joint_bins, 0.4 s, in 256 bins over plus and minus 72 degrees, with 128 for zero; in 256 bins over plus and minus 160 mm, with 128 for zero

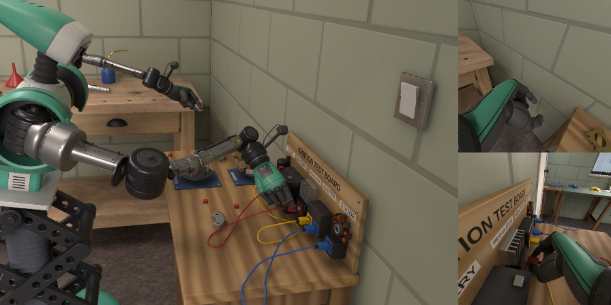R joints 83 26 -70 66 18 -100 137, 713 -282 54, 53 -14 -84, -13 -99 8, 3, tips 12 36 123, 16 62 126, 6 45 63, -10 43 55, -22 42 51. L joints 28 105 -23 122 46 -43 130, 558 409 143, 61 -36 -71, -50 -86 0, 15, tips 14 -26 124, 15 -68 125, 7 -43 74, -10 -41 66, -22 -39 60. Torso joints 179. Base. Camera 311 -1246 598, 21 91 -36, 98 -21 3

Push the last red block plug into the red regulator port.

126 128 128 130 124 128 135 0 129 128 128 128 128 128 128 128 128 128 128 128 128 128 128 128 128 128 128 128 128 128 40 128 128 128 128 128 128 128 128 128 128 128 128 128 128 128 128 128 128 128
